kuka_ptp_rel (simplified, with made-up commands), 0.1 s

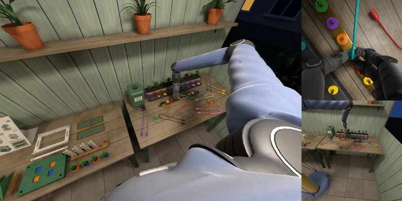R joints 91 53 -125 81 -64 1 -26, 740 -610 915, -9 -14 -99, -82 58 -1, 13, tips 0 -20 177, 15 16 178, -15 15 178. Torso joints 923. Base. Camera 131 -41 1736, 61 -26 -75, -40 -92 0

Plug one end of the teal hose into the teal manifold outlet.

PTP_REL {A1 0.03, A2 0.03, A3 0.02, A4 0.06, A5 -0.06, A6 -0.02, A7 0.01}
GRIP(27.8)
SET_base({forward -0.1, left -0.1, turn_left -0.05})
